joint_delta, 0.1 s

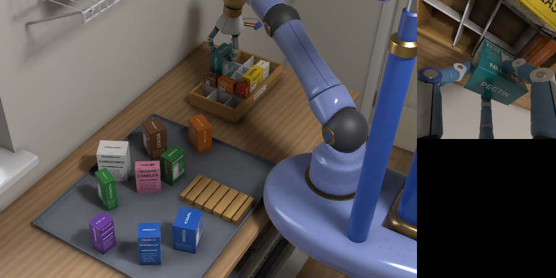R joints 29 59 -16 46 19 72 -130, 604 -356 143, 11 2 -99, 2 100 2, 49, tips 0 -31 146, 29 17 146, -29 16 146. Torso joints 573. Base. Camera -265 1196 1273, 39 -65 -65, -85 -52 1

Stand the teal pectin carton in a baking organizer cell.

R494504501530497464498485t500502500i489498497m511497497 B500500500
